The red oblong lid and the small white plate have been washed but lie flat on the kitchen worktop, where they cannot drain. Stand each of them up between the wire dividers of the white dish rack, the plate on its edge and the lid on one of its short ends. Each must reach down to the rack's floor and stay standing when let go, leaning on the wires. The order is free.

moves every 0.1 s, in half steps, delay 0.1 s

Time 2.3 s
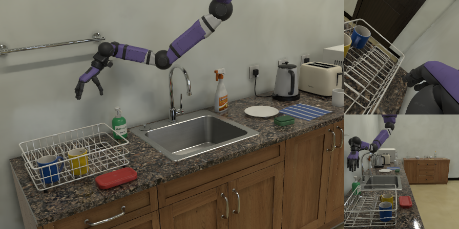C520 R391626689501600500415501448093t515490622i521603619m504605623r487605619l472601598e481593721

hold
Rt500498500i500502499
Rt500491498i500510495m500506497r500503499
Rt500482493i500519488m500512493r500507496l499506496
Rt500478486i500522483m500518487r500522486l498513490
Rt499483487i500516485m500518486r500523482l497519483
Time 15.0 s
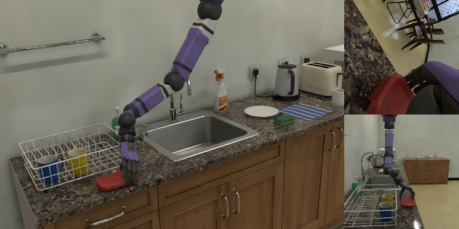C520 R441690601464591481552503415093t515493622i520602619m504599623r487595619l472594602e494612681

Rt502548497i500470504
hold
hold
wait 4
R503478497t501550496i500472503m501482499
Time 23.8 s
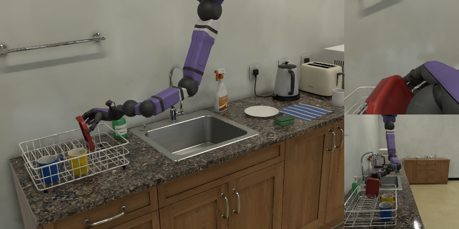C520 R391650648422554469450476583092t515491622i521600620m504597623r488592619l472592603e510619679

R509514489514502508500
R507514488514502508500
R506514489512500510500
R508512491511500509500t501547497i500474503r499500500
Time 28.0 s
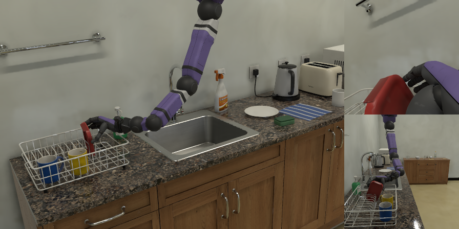C520 R394657646415546474454460579093t515487620i521604618m504607621r487605618l472600599e509617674

R503498500l499504498
R507496503i500501500
R512494504i500501500
R519492505
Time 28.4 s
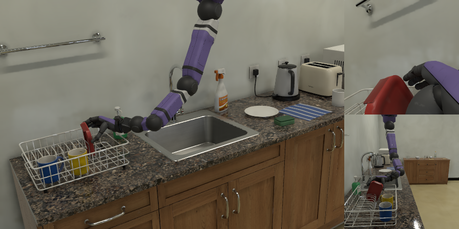C520 R395657646415546474454460579093t515487621i521606617m504608621r487608617l471604597e510618676

R526486506
R531486509
R531484512
R531472509
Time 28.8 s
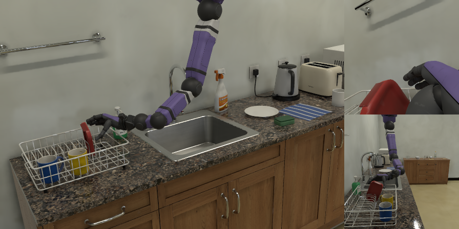C520 R401654647415546474454460579093t515487621i521606617m504608621r487608617l471605596e516621680

R532454508
R525446507
R518450507
R510464503
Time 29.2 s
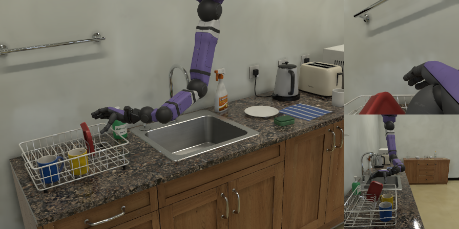C520 R406645649415546474454461579093t515487621i521606617m504608621r487608617l471605596e522624685

R504482501
R500496500500500500500
hold
R500500500
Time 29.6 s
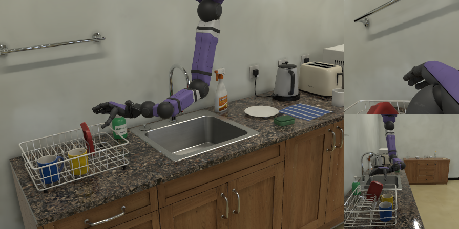C520 R407642649415546474454461579093t515487621i521606617m504608621r487608617l471605596e522624686

R508502491502496501500t500509501i500493503m500491501r500494502l501492505
R523508472504486501500t500513501i500489504m500487501r500491502l501489506
R544518451509476502500t500510501m500490501
R560524435512470502500t500508501i500493502m500489501r500488500l500491504
R570528426513466503500t500511500m500487500r500487500l500491503
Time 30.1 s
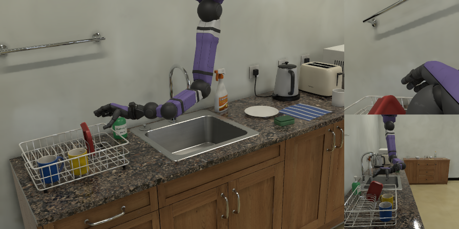C520 R413644642418547466445457572082t515499622i521596621m504596623r487599619l472594602e528626690

R574530424513462503500t500510500i500495501m500488500r500488500l500490503
R577532426514462501500t500509500i500489501m500488500r500487500l500491502
R580530429514462501500t500507500i500489501m500488500r500488500
R583530428513462503500t500506500i500486501m500495500r500488500l500495501
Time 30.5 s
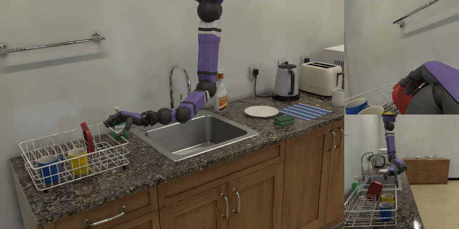C520 R429650626428550451430450551058t515511622i521587623m504580623r487582619l472582606e534628696

R585532435513462503500t500506500i500488500m500495500r500495500l501494502
R585532435514464501500t500506500m500497500r500497500
R587532439516464503500m500499500
R590532442513464503500t501507498i500493499m500497499
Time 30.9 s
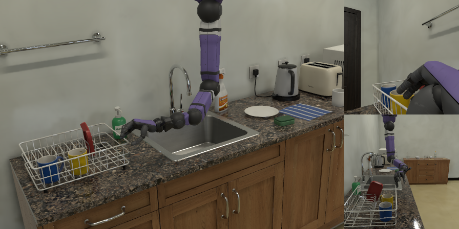C520 R447657613442555440421445526040t515518622i521573623m504573623r487574619l473576607e538628702

R593532449513462503500t500499500i500499500m500499500r500499500
R595532448513462503500t500505499i500498500m500498500
R597532452513464503500t501519495i500492499m500495499
R598532455512464504500t500506499i500499500m500499500
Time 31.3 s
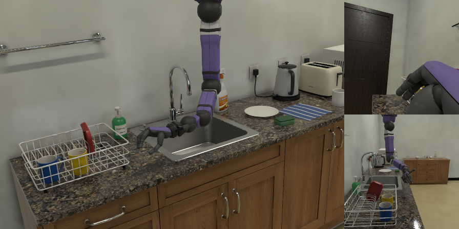C520 R467664601457560432419441500033t515523621i521570623m504572623r487573619l473575608e540629708

R598530461512464504500t499495501i500505500m500502500
R601530463510464503500i500507501
R604528466510464503500
R605528469509464505500t500498501
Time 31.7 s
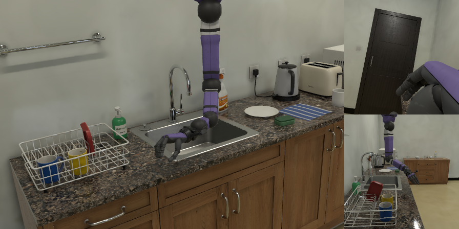C520 R488670593473564428424440475034t515524621i521572623m504572623r487573619l473575608e540628712

R607526473509464505500
R608524477507462503500
R609524482507462503500
R608522487507464503500
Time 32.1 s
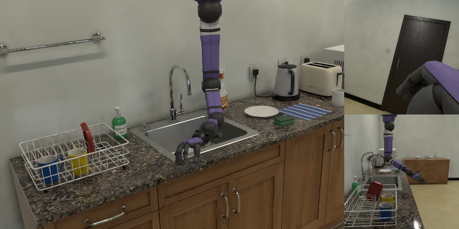C520 R511675588489568427435440453035t515523622i521573623m504572623r487573619l473575608e540628714

R610520488506464505500
R610518494505464504500
R609518498505462504500
R610518504505462504500
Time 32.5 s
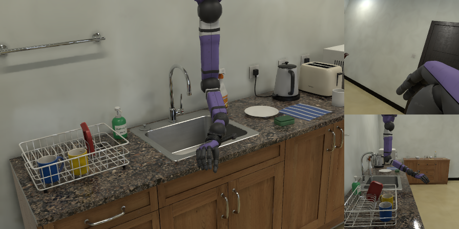C520 R534680586505571430451440436035t515523622i521573623m504572623r487573619l473575608e539628715

R610518507503462505500
R612516511502462504500
R610514517502462504500
R609514521503462505500
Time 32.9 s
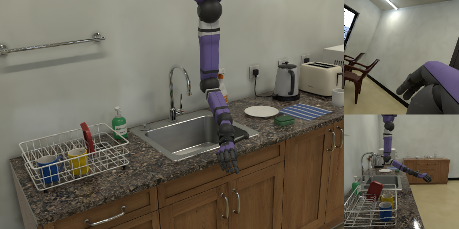C520 R557683588521573435472440425035t515523622i521573623m504572623r487573619l473575608e538628715

R608514525502462507500
R605514526501462506500
R598514528501462506500
R582510525499466507500
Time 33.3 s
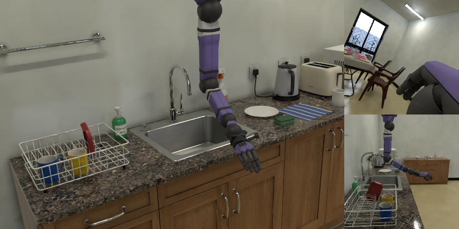C520 R580686594533575443496441420035t515523622i521573623m504572623r487573619l473575608e537628714

R562506519498472506500
R538504513499482502500
R516502505500492500500
hold
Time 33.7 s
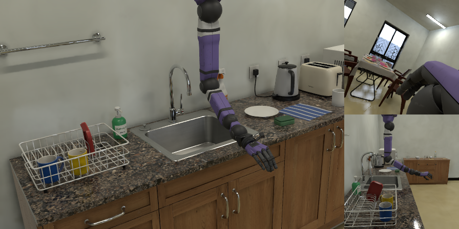C520 R591688598540576448511440421035t515523622i521573623m504572623r487573619l473575608e538628713

hold
hold
R500500500 B504500500
B517500500
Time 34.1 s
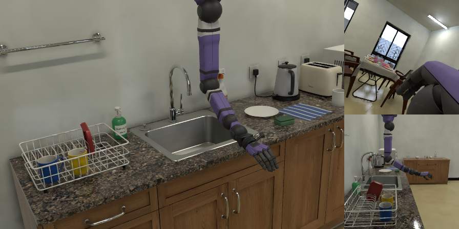C520 R591688598540576449511440421035t515523622i521573623m504572623r487573619l473575608e538628713

B533500500
B545500500
B548500500
B540500500
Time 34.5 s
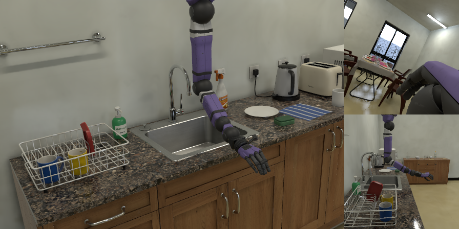C520 R578688589540576449511440421035t515523622i521573623m504572623r487573619l473575608e524628705

B525500500
hold
hold
hold
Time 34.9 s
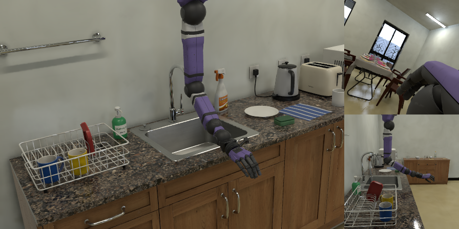C520 R572688586540576449512440421035t515523622i521573623m504572623r487573619l473575608e518628701

R518502512499492502500
R538502526499482504500
R563502543498472506500
R577498551498464506500
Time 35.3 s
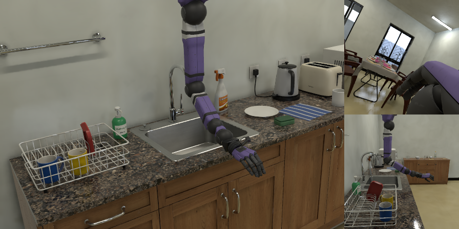C520 R580688591544576453522440423035t515523622i521573623m504572623r487573619l473575608e518628702

R586494562496462505500
R587490567496462502500
R585490573496462499500
R582488574496462499500
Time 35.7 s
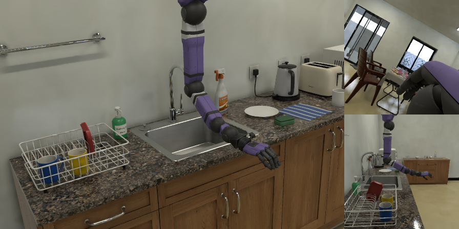C520 R597687605553576463542438433035t515523622i521573623m504572623r487573619l473575608e518628702

R578486578496462499500
R573484582496464499500
R566486587496464499500
R564486590497464497500
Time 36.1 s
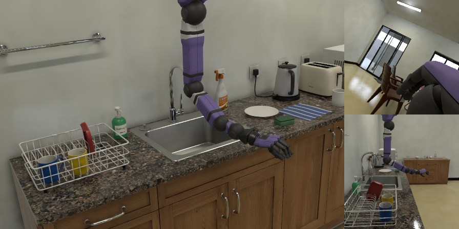C520 R613684622561575476557436449035t515523622i521573623m504572623r487573619l473575608e517628702

R558486593497464497500
R554486595495464496500
R546486599495462496500
R542486601497462497500
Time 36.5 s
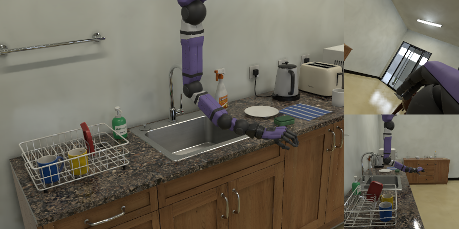C520 R624681642567573490567434467035t515523622i521573623m504572623r487573619l473575608e516628702

R535486603496462499500
R530488606496464499500
R520490609496464499500
R516490611497462497500
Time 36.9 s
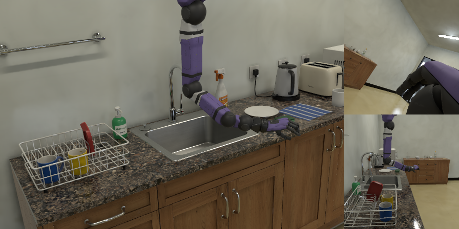C520 R630678665568573505573433487035t515523622i521573623m504572623r487573619l473575608e515628702

R509490610497460497500
R503494611494460498500
R495498611494462498500
R489500609496462499500
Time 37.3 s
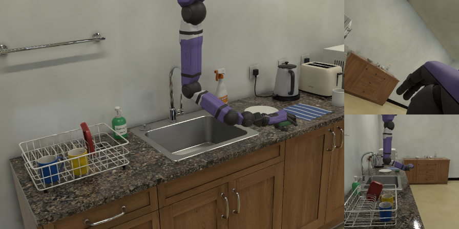C520 R631677688566572521572432510035t515523622i521573623m504572623r487573619l473575608e514628701

R483502607496460499500
R480504607497460497500
R475508608497460497500
R472510605498460496500
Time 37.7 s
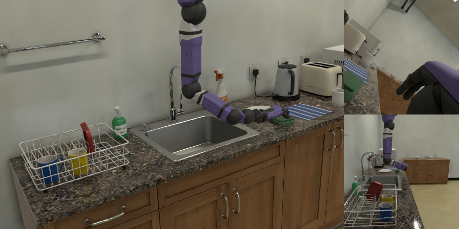C520 R626678711559572536566431531035t515523622i521573623m504572623r487573619l473575608e514628700

R467512602497460495500
R465512600499460494500
R461516602501460496500
R460516601502462494500
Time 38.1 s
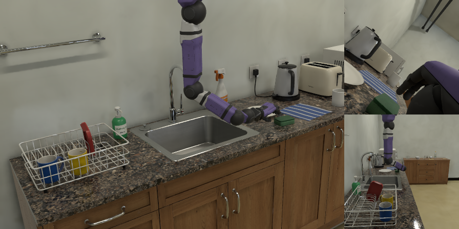C520 R619680733549571550552430549035t515523622i521573623m504572623r487573619l473575608e518629697

R457514599502462494500
R457514591504464495500
R464512574504472495500
R472508554505480497500
